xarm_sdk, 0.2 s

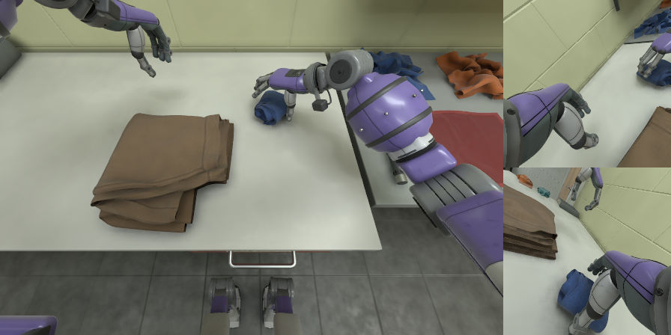R 583 -59 841, 14 20 -97, 56 79 24, 96, tips 15 -12 123, 21 106 124, 4 106 125, -13 106 122. L 592 219 963, 0 0 -100, -94 34 0, 43, tips 15 -18 124, 21 -76 125, 4 -76 125, -13 -76 121. Base. Head 0 62. Camera 163 0 1251, 47 0 -88, 0 -100 0
right.set_servo_cartesian([583.0, -59.1, 840.8, 166.1, -0.1, 145.0])
right.set_gripper_position(850)
right.move_thumb(14.8, -11.9, 122.7)
right.move_index(20.8, 105.7, 124.1)
right.move_middle(4.0, 106.0, 124.9)
right.move_ring(-12.9, 106.4, 121.8)
left.set_servo_cartesian([591.9, 219.2, 962.8, -179.9, 0.2, -110.1])
left.set_gripper_position(377)
left.move_thumb(14.9, -18.3, 124.1)
left.move_index(21.3, -75.7, 125.2)
left.move_middle(3.6, -76.0, 125.0)
left.move_ring(-12.6, -76.3, 121.4)
base.move(0.0, 0.0, 0.0)
head.move(0.1, 62.1)

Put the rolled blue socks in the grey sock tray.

right.set_servo_cartesian([583.4, -59.1, 834.5, 166.0, -0.1, 144.9])
right.set_gripper_position(847)
right.move_thumb(14.9, -12.3, 122.6)
right.move_index(20.7, 105.3, 124.2)
right.move_middle(4.0, 106.2, 124.9)
right.move_ring(-12.8, 106.4, 121.8)
left.set_servo_cartesian([591.8, 219.2, 962.8, -179.9, 0.2, -110.1])
left.set_gripper_position(379)
left.move_thumb(14.5, -18.2, 124.1)
left.move_index(21.3, -75.8, 125.2)
left.move_middle(3.7, -76.0, 124.9)
left.move_ring(-12.6, -75.8, 121.4)
base.move(0.0, -0.1, 0.0)
